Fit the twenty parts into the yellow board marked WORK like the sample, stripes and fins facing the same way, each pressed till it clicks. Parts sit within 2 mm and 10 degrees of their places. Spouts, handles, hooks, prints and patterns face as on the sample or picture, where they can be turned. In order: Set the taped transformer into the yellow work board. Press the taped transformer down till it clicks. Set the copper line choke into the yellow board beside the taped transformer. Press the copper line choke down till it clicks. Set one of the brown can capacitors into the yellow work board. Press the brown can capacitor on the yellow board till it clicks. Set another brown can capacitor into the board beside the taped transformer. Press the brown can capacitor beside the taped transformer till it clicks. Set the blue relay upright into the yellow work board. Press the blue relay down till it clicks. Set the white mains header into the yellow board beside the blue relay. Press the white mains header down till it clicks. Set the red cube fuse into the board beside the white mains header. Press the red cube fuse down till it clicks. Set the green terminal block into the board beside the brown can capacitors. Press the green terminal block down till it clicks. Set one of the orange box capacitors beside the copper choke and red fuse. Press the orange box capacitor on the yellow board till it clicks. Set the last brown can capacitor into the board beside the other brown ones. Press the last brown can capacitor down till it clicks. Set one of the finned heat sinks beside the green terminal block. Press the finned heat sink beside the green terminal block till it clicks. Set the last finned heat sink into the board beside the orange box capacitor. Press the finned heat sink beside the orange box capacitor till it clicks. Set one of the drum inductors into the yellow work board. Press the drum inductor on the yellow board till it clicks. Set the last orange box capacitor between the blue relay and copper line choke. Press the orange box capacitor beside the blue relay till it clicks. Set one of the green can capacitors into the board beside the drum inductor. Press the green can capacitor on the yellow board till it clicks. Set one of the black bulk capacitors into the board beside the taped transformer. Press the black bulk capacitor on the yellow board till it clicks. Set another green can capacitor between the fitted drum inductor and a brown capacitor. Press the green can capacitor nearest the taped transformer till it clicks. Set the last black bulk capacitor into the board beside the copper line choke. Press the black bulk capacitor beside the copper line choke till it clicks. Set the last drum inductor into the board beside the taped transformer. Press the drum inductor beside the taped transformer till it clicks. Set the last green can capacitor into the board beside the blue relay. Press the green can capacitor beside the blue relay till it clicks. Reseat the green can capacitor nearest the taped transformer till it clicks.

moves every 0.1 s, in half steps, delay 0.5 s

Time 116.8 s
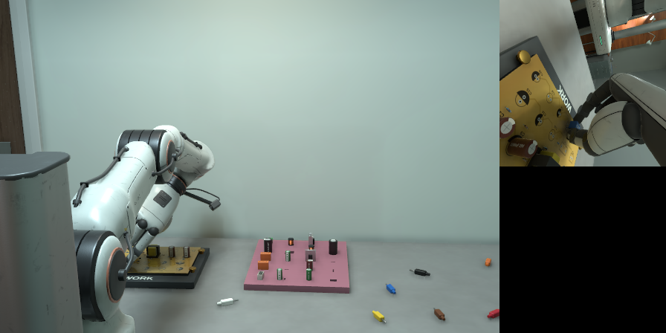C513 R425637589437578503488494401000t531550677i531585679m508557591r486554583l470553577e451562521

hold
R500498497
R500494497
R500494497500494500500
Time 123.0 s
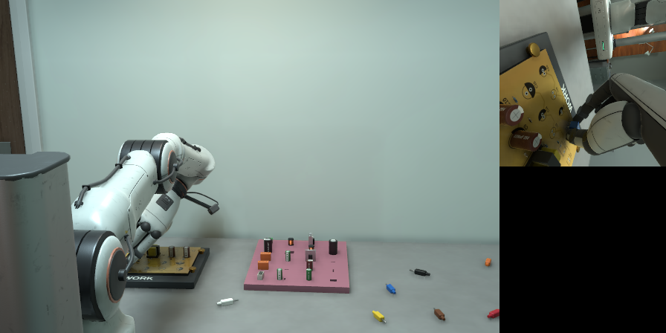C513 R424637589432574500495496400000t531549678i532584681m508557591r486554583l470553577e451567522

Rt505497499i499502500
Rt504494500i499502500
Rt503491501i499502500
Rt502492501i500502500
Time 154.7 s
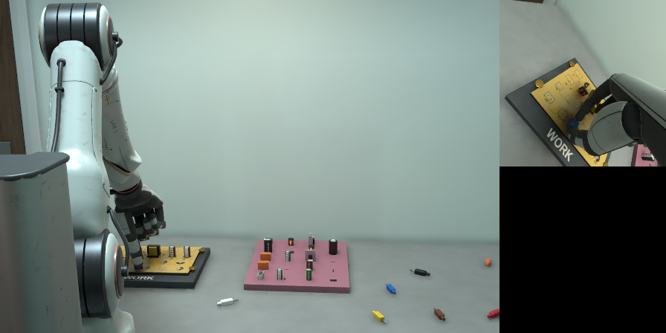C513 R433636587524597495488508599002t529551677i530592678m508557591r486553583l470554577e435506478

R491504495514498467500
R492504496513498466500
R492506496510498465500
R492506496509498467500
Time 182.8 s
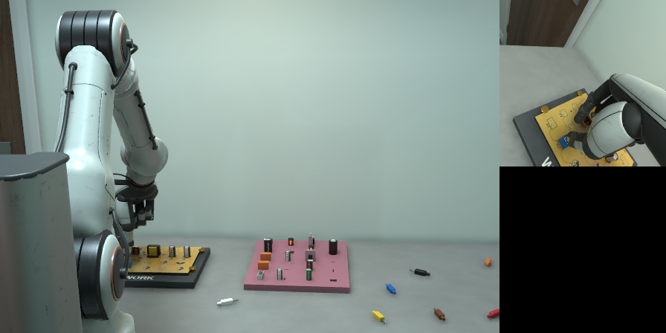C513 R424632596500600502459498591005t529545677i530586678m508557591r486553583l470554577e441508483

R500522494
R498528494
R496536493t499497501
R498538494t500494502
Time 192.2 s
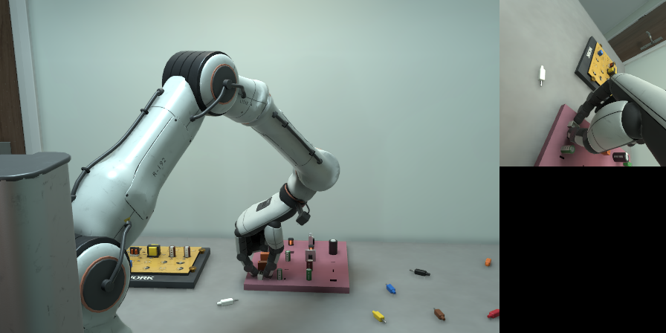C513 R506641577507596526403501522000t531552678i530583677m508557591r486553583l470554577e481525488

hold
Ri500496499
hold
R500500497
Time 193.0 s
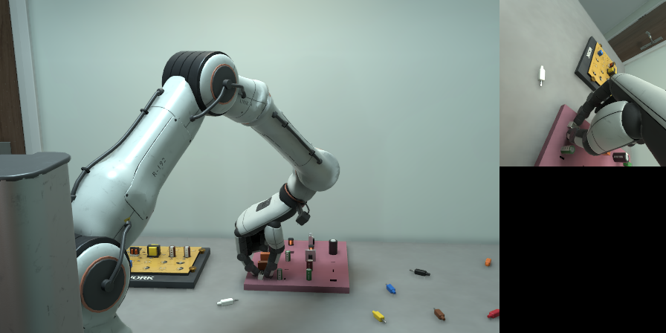C513 R506641577507596526403501523000t531550677i530580677m508557591r486553583l470554577e481525488

R499482498t499502500
hold
Rt498502499
Ri500497499
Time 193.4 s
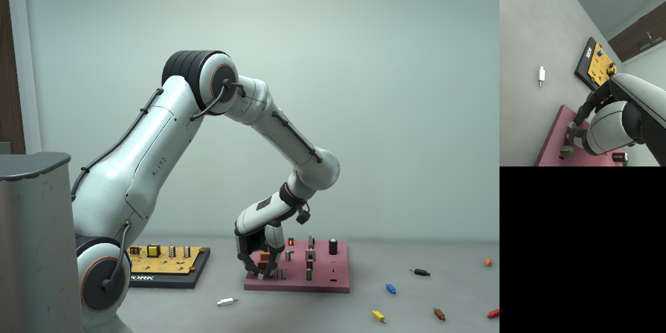C513 R506639577507596526403501522000t533550678i530579677m508557591r486553583l470554577e480524487

hold
hold
hold
hold
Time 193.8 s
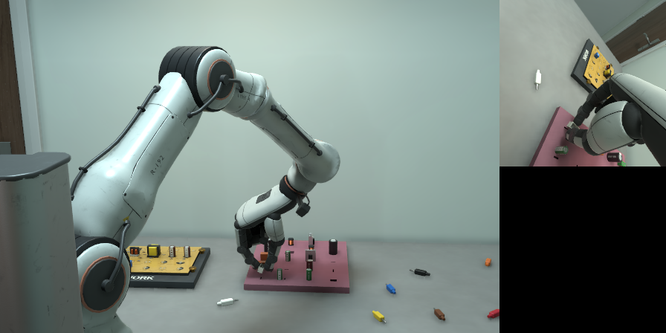C513 R506637577507596526403501523000t532549678i530579676m508557591r486553583l470554577e480523487

hold
hold
hold
hold
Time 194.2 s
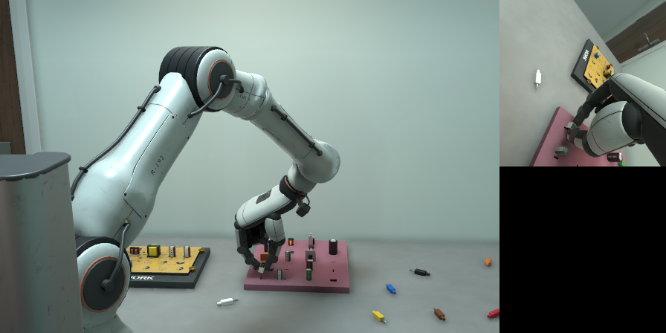C513 R506637577506596526403501523000t531549677i531579676m508557591r486553583l470554577e480523487

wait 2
R496484501
R488470502500504500500
R466464503500514497500
R438468507499526496500
R412474514498536494500
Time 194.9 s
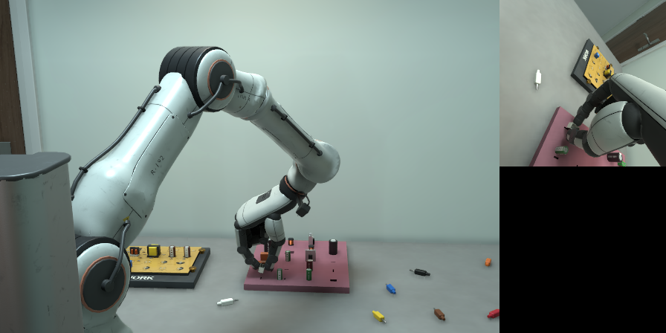C513 R506637577507596526403501523000t531549677i531579676m508557591r486553583l470554577e480523487

R395480518498544494500
R386486517496548493500
R386490517496548493500
R396494516499542496500
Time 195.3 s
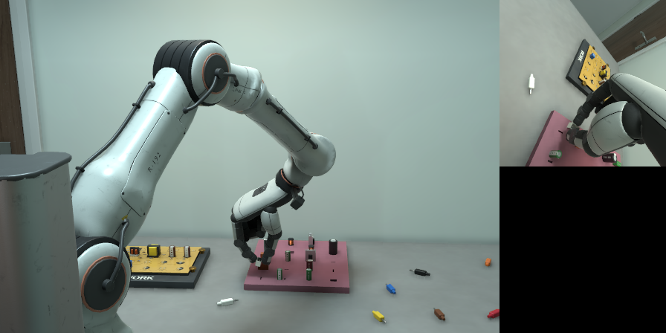C513 R502631577509596525405502530000t531549677i531579676m508557591r486553583l470554577e473516483

R409496513499536496500
R419498513497534497500
R431498511497530497500
R441496510499526498500
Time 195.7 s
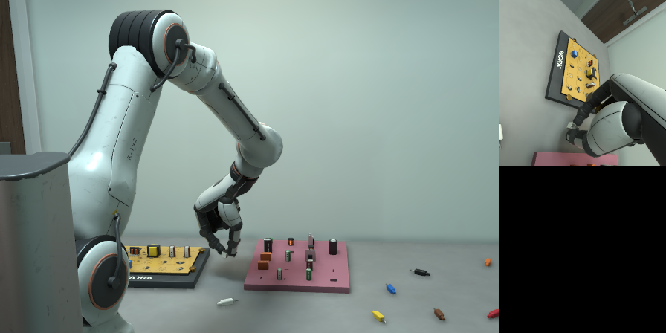C513 R480628581521596516420508559000t531549677i531579676m508557591r486553583l470554577e457506476

R445496509499522498500
R445496509499522498500
R445498509499522498500
R447498508499522498500
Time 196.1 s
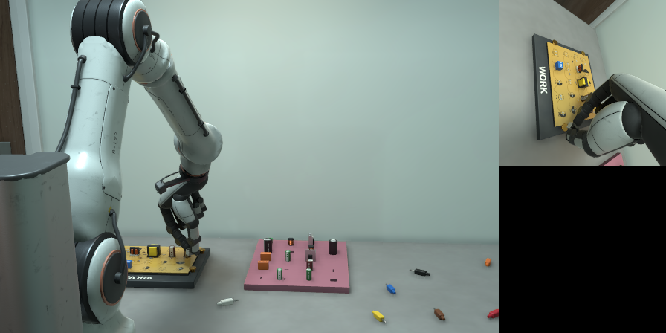C513 R461628584527596507440512579000t531549677i531579676m508557591r486553583l470554577e448503473

R447498508499524498500
R445496509499526498500
R439500512497528500500
R432502512496532498500
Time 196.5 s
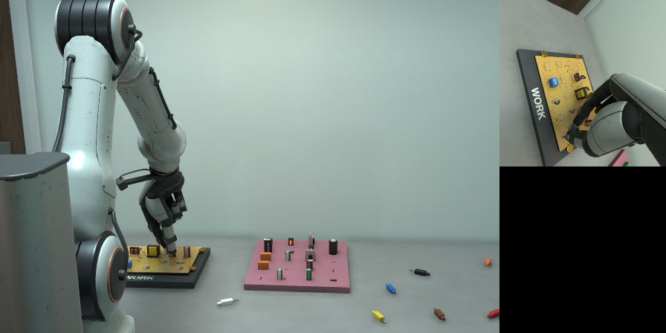C513 R449627586529596500455514588000t531549677i531579676m508557591r486553583l470554577e442503474

R426504515496534498500
R426508515496534498500
R429516512496532498500
R445524509497524500500
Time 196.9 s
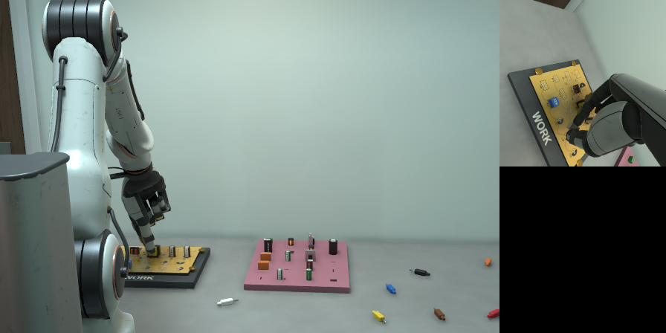C513 R437627588529595493472516595000t531549677i531579676m508557591r486553583l470554577e436505477

R463530505498516501500
R484528500500508500500
R496518498
R503508497
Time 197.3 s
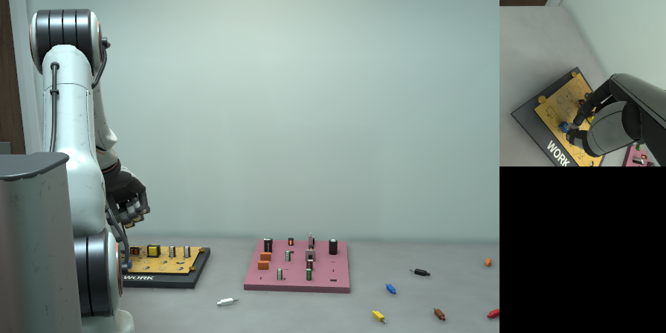C513 R421629591527595482497520598000t531549677i531579676m508557591r486553583l470554577e428510484

hold
hold
hold
R502500499501500502500
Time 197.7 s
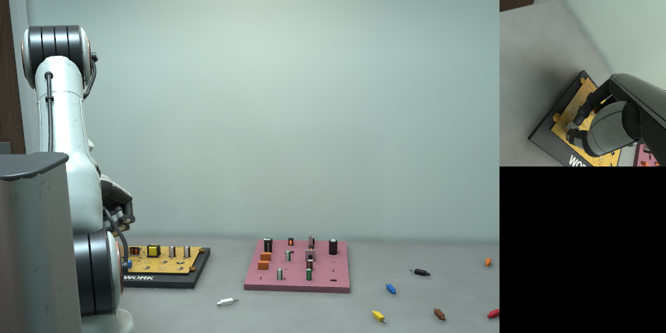C513 R413635592525594477508521597000t531549677i531579676m508557591r486553583l470554577e424514489

R502502499
R502502499
R502502499
R502504499
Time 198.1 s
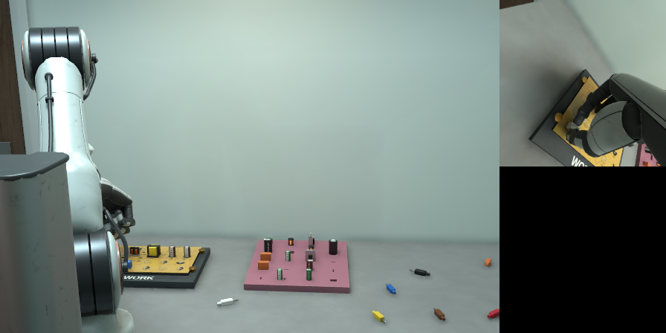C513 R414636592525594478508521598000t531549677i531579676m508557591r486553583l470554577e424514489

hold
R503502497
hold
hold
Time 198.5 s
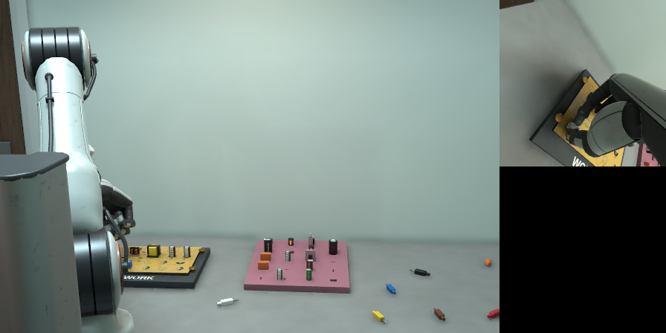C513 R414637592524594478508520598000t531549677i531579676m508557591r486553583l470554577e424514489

hold
R500498497
R502496496
R503496497501500502500
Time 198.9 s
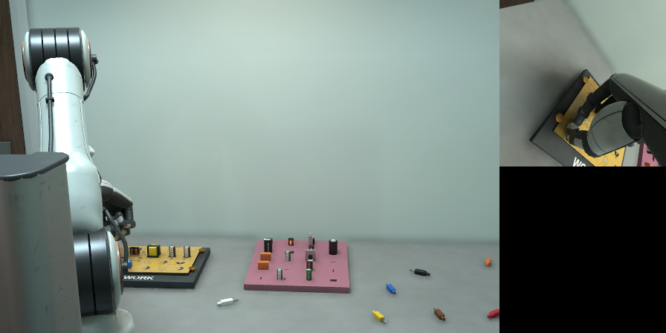C513 R414637593524595478508520598000t531548677i531578676m508557591r486553583l470554577e424514489

R503496497503498500500
R502498499503498500500
R502500499
R502502499
hold
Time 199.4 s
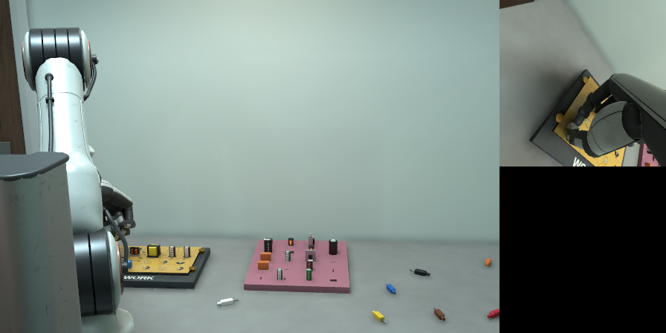C513 R414637592524595478508520598000t531548677i531579676m508557591r486553583l470554577e425514489

hold
hold
R503498497
R503496497
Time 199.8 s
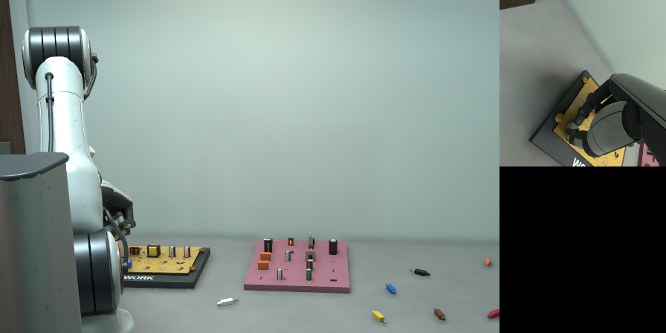C513 R414637593524595480507519598000t531548677i531579676m508557591r486553583l470554577e425514489

R503496497501502504500
R502496496504504507500
R502498496
R500500497
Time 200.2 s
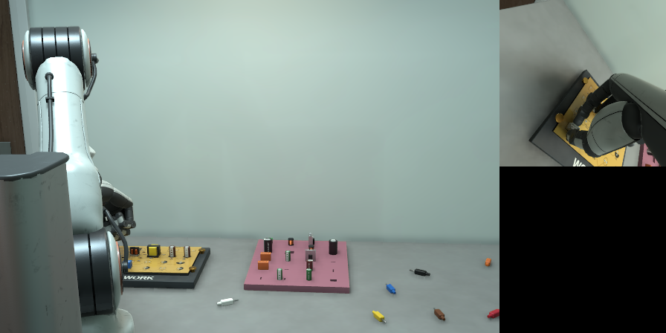C513 R414638593524595480507519598000t531548677i531579676m508557591r486553583l470554577e425514489

R502502499
R502502499
hold
hold
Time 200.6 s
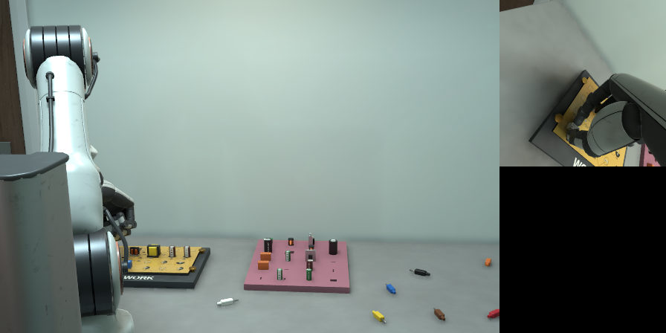C513 R414637592521596481508518598000t531548677i531579676m508557591r486553583l470554577e425513488

hold
Rt503495500i499503500
Rt504495499
Rt506496499
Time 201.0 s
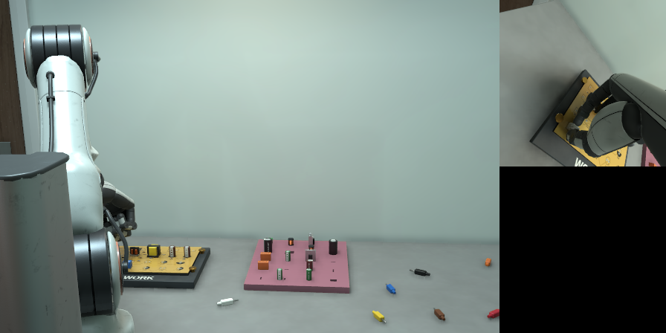C513 R414638592521596481508518598000t531548677i531579676m508557591r486553583l470554577e425513488

Rt500498500i500503500
Rt496501501i500505501
Rt494502501
Rt496502500i500502501
hold
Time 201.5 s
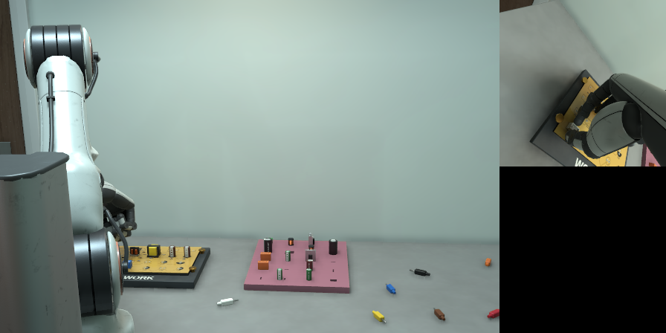C513 R414638592521596481508518598003t534544677i530581676m508557591r486553583l470554577e425513488

Ri500500501
Ri501500501
Ri501501501
Ri501504502
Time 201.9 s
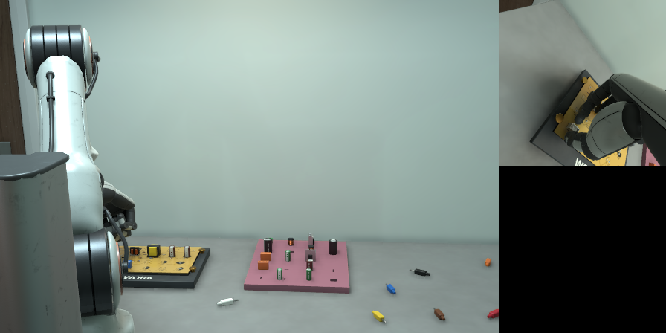C513 R414638592521596481508518598005t531545678i530584676m508557591r486553583l470554577e425513488

Ri501506502
Ri500506501
Ri499504501
Ri499504500
Ri499505501
hold
Ri500505502
Ri501505502
Ri502505502
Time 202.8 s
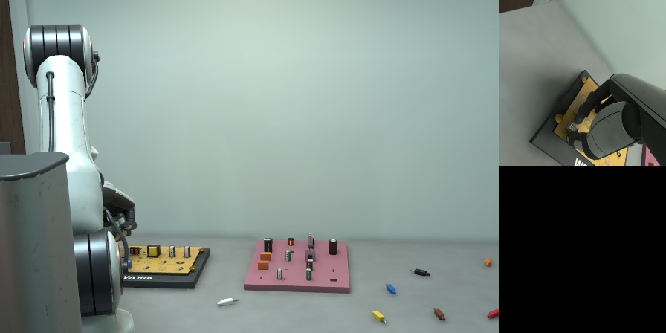C513 R414638592521596481508518598004t530546677i529585677m508557591r486553583l470554577e425513488

hold
Ri502506501
R500500494
R501498492i501507501
R501498492501500502500i500505501
R500496494503500503500i498502501
R503492497505500506500i498499501
R506484498511502509500i498495500
R508482504514502514500
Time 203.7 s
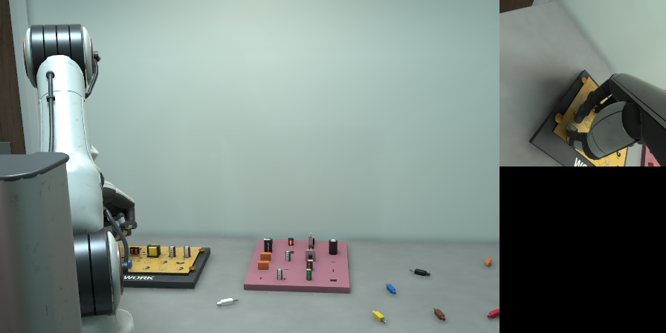C513 R414637592521596481508518598006t530546677i531588678m508557591r486553583l470554577e426513487

R510486512520502520500i501497499
R512494514521502522500
R511498509521502522500
R507500505514500514500
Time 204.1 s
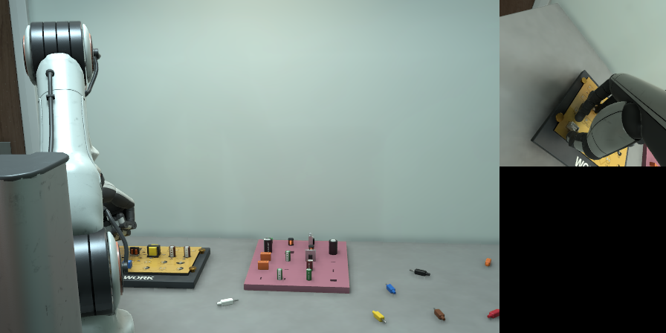C513 R414636592517597484507515599007t530546677i529590679m508557591r486553583l470554577e427511485

R503504500507500505500
R502508499
R502514496
R505518496
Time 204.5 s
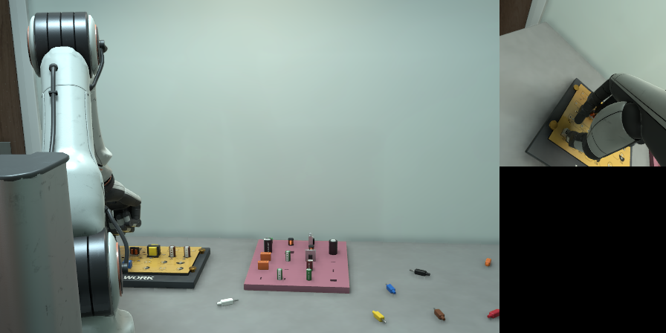C513 R415634595504600498508502600005t530545677i530585678m508557591r486553583l470554577e431508481

R505526496
R506534495
R507542496t501498501
R509542498t501495503
